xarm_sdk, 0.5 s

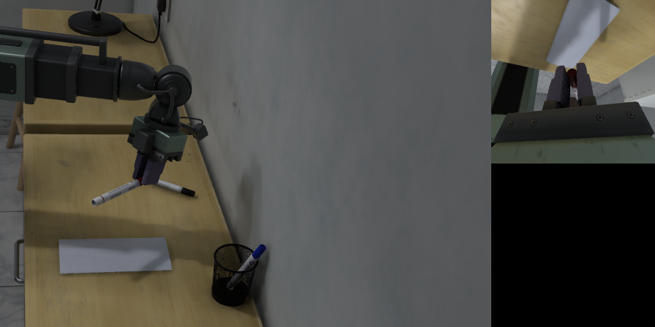R 501 -132 912, -21 -16 -96, 59 -81 0, 14. Camera 272 -1347 1725, 28 81 -52, 96 -24 15
arm.set_servo_cartesian([501.1, -132.5, 912.1, 179.9, 15.5, 36.3])
arm.set_gripper_position(122)

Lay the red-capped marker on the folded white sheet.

arm.set_servo_cartesian([501.2, -132.4, 858.0, 179.9, 15.4, 36.3])
arm.set_gripper_position(0)
